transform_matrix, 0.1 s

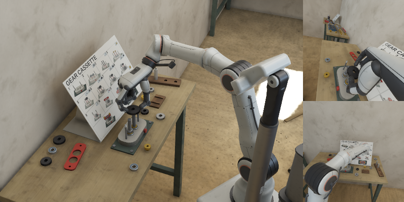R 542 237 127, -24 20 -95, 9 98 19, 30, tips 23 32 157, 22 104 160, 9 63 90, -14 61 80, -31 59 73. Base. Camera -624 947 1246, 65 -44 -62, -57 -82 -1
matrix: -0.967 0.089 -0.239 0.542 0.039 0.978 0.204 0.237 0.252 0.188 -0.949 0.127; gripper: 0.030; thumb: 0.023 0.032 0.157; index: 0.022 0.104 0.160; middle: 0.009 0.063 0.090; ring: -0.014 0.061 0.080; little: -0.031 0.059 0.073
base: 0.000 0.000 0.000

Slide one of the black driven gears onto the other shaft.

matrix: -0.966 0.089 -0.243 0.542 0.039 0.978 0.206 0.236 0.256 0.189 -0.948 0.125; gripper: 0.015; thumb: 0.024 0.049 0.153; index: 0.025 0.084 0.153; ring: -0.015 0.061 0.080; little: -0.031 0.059 0.072
